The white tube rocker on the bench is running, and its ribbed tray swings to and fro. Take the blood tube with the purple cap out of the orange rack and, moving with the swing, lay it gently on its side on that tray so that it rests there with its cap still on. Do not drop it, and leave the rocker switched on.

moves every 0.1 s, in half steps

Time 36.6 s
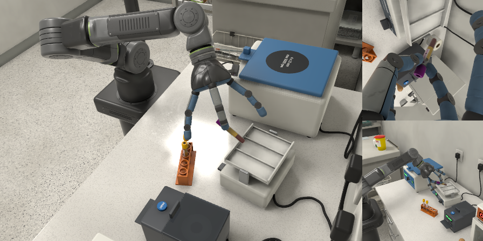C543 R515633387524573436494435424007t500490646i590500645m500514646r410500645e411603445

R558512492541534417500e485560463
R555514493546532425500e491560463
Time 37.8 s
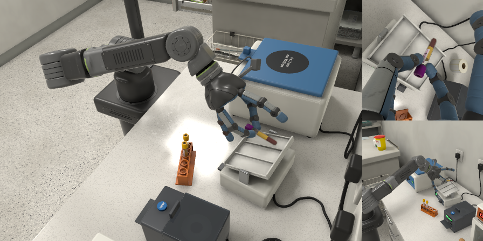C543 R532637385558569456440500420007t500490646i590500645m500514646r410500645e410618435

hold
hold
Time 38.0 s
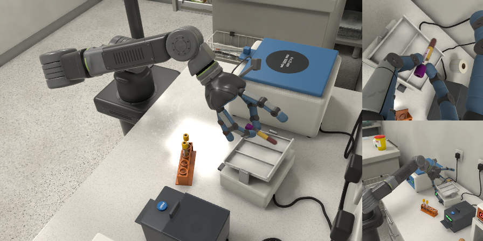C543 R532637385558569456440500420007t500490646i590500645m500514646r410500645e410618435

hold
hold
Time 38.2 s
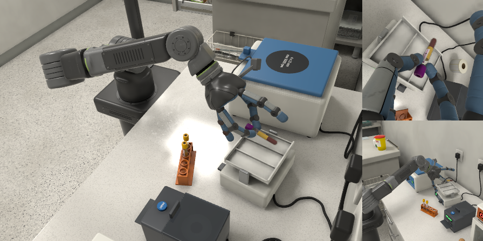C543 R532637385557569456440499420007t500490646i590500645m500514646r410500645e410618435

hold
hold
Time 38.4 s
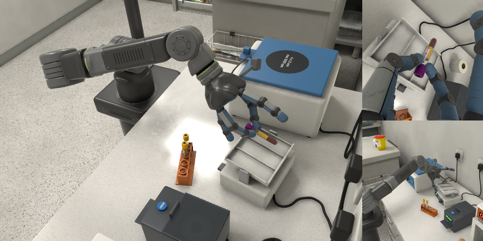C543 R532637385557569456440499420007t500490646i590500645m500514646r410500645e410618435

hold
hold
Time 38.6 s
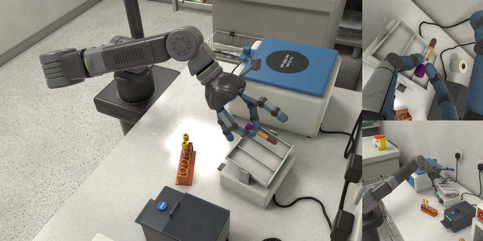C543 R532637385557569456440499420007t500490646i590500645m500514646r410500645e410618435

hold
hold
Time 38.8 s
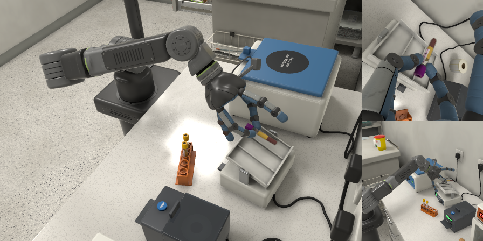C543 R532637385557569456440499420007t500490646i590500645m500514646r410500645e410618435

hold
hold
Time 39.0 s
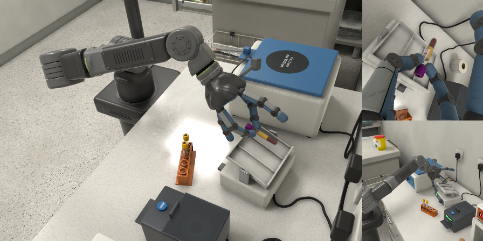C543 R532637385557569456440499420007t500490646i590500645m500514646r410500645e410618435

hold
hold
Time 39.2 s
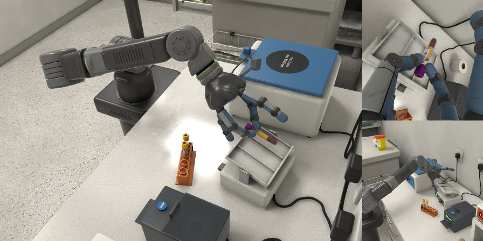C543 R532637385557569456440499420007t500490646i590500645m500514646r410500645e410618435

hold
hold
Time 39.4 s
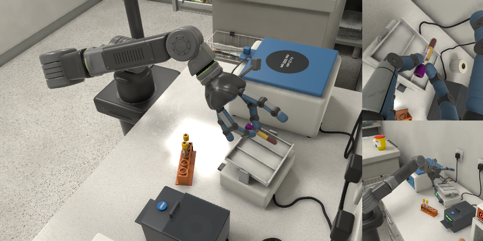C543 R532637385557569456440499420007t500490646i590500645m500514646r410500645e410618435

hold
hold
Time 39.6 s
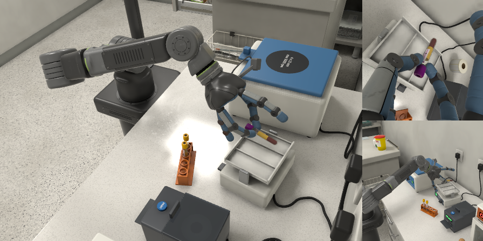C543 R532637385557569456440499420007t500490646i590500645m500514646r410500645e410618435

hold
hold
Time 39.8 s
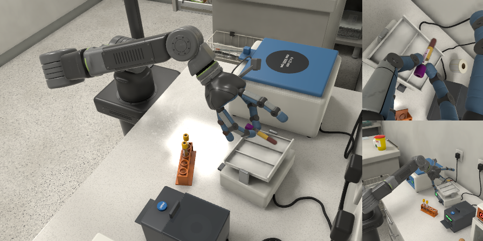C543 R532637385557569456440499420007t500490646i590500645m500514646r410500645e410618435

R500504500
R500508500
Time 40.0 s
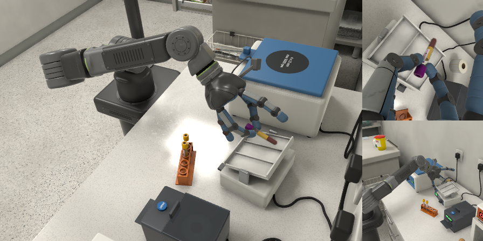C543 R532637385557569456440499420007t500490646i590500645m500514646r410500645e410618435

R501514498501500503500
R501520498503500503500
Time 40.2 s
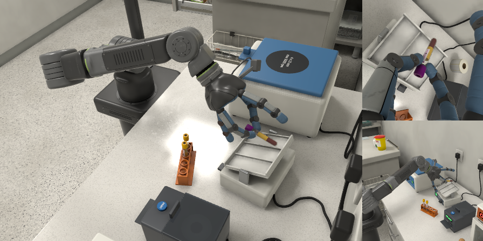C543 R532638385557569456440499420007t500490646i590500645m500514646r410500645e410618435

R503526499504500506500
R503530499506500506500
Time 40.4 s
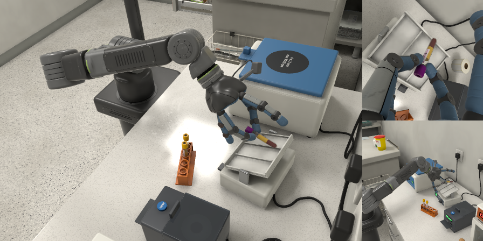C543 R532640385556571457440500420007t500490646i590500645m500514646r410500645e411619435

R505532497506500506500
R503532497506500506500
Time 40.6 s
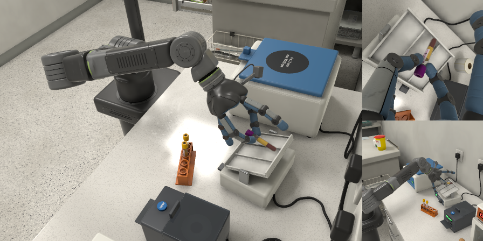C543 R532642385555572458440500420007t500490646i590500645m500514646r410500645e412619434

R505532497506500506500
R503532497506500508500
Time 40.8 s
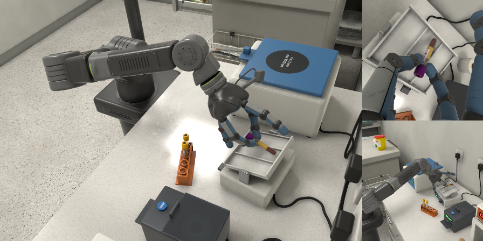C543 R532645385554574460440500420007t500490646i590500645m500514646r410500645e413619434

R505530497
R503524497504500506500e511510491
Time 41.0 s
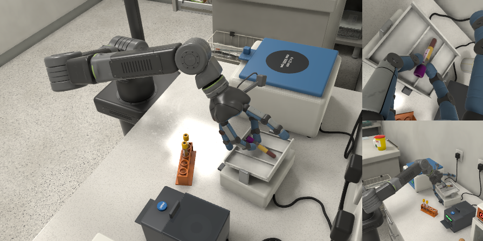C543 R533647385552576461440500420007t500490646i590500645m500514646r410500645e414619433

R503518497
R503514499503500503500
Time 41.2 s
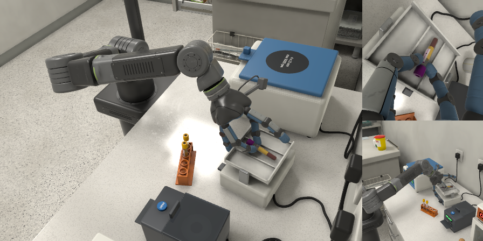C543 R533649384551577462440500420007t500490646i590500645m500514646r410500645e415620433

hold
R500504500
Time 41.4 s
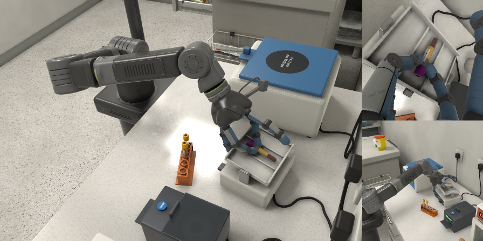C543 R533650384551577462440500420007t500490646i590500645m500514646r410500645e415621432

hold
hold
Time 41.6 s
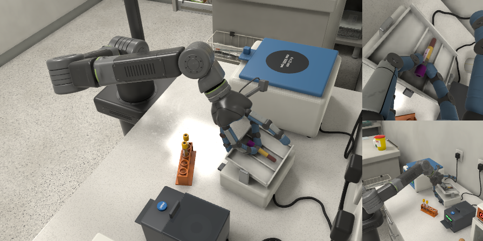C543 R533650384551577462440500420007t500490646i590500645m501513646r410500645e415621432

hold
hold
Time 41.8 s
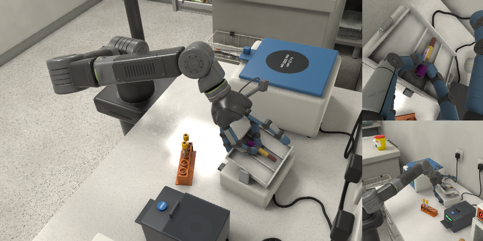C543 R533650384551577462440500420007t500490646i590500645m501513646r410500645e415621432

R497502501t500505497m500492496
R497504501t500501499m500498499
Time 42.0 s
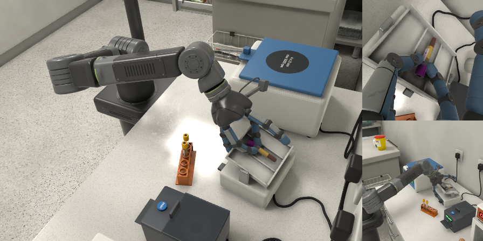C543 R533650384551577462440500420007t500490646i590500645m501513646r410500645e415621432

R495506503t500499500m500501500
R495506503t500499500m500502500
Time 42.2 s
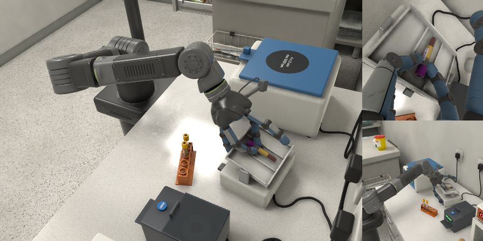C543 R533650384551577462440500420009t500490646i590500645m502514646r410500645e415621432

R494504504t500498500m500502500
R494498504t500497500m499503500
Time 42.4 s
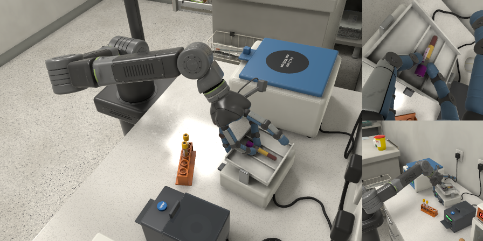C543 R532651384551577462440500420011t500489646i590500645m502515646r410500645e414621433

R496486505t500491500i507500497m499507500r493500497
R497468503t500491500i514500492m498508500r486500492
